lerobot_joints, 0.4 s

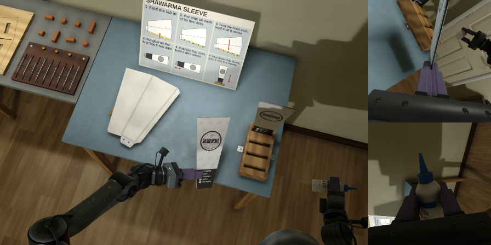R joints 0 75 -61 128 55 -56 -57, 410 -406 916, 78 -32 -54, -60 -14 -78, 39. L joints 53 42 -98 82 -4 37 -88, 477 43 861, 7 -96 -27, -69 -24 68, 2. Torso joints 457. Base. Camera 214 98 2091, 35 -1 -94, -3 -100 0
{"right_j1.pos": 0.4, "right_j2.pos": 74.5, "right_j3.pos": -60.7, "right_j4.pos": 128.0, "right_j5.pos": 55.2, "right_j6.pos": -56.0, "right_j7.pos": -57.4, "right_grip.pos": 41, "left_j1.pos": 53.5, "left_j2.pos": 41.7, "left_j3.pos": -97.6, "left_j4.pos": 81.8, "left_j5.pos": -4.1, "left_j6.pos": 36.7, "left_j7.pos": -88.5, "left_grip.pos": 2, "t1.pos": 457.4, "forward.pos": 0.0, "left.pos": 0.0, "turn_left.pos": 0.0}

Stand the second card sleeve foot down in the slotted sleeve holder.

{"right_j1.pos": 0.4, "right_j2.pos": 74.5, "right_j3.pos": -60.7, "right_j4.pos": 128.0, "right_j5.pos": 55.3, "right_j6.pos": -56.0, "right_j7.pos": -57.5, "right_grip.pos": 1, "left_j1.pos": 51.4, "left_j2.pos": 44.3, "left_j3.pos": -96.8, "left_j4.pos": 86.8, "left_j5.pos": 8.1, "left_j6.pos": 31.0, "left_j7.pos": -105.0, "left_grip.pos": 0, "t1.pos": 457.4, "forward.pos": 0.1, "left.pos": 0.0, "turn_left.pos": 0.0}
